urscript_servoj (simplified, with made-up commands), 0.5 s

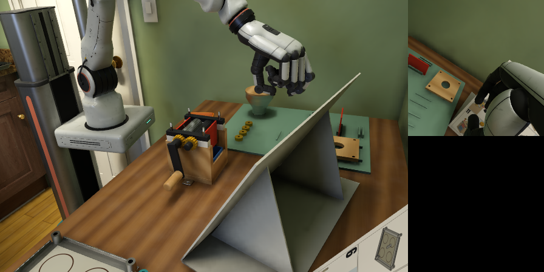R joints 22 19 83 1 44 -28, 738 -217 182, 9 -1 -100, 98 -20 9, 13, tips 24 41 155, 25 88 157, 9 62 106, -14 57 94, -30 55 84. Torso joints 409. Base. Camera 763 -973 463, -26 85 -46, 96 27 -6
servoj([0.3825, 0.3242, 1.4421, 0.0108, 0.7668, -0.4898])
rq_move(231)
set_thumb([0.024, 0.041, 0.155])
set_index([0.025, 0.088, 0.157])
set_middle([0.009, 0.062, 0.106])
set_ring([-0.014, 0.057, 0.094])
set_little([-0.030, 0.055, 0.084])
set_torso([0.409])
set_base([0.000, 0.000, 0.0000])

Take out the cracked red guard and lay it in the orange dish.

servoj([0.4808, 0.1560, 1.6672, 0.1394, 0.7082, -0.6249])
rq_move(245)
set_thumb([0.024, 0.049, 0.155])
set_index([0.025, 0.084, 0.157])
set_middle([0.008, 0.062, 0.106])
set_ring([-0.014, 0.058, 0.094])
set_base([0.000, 0.000, -0.0003])
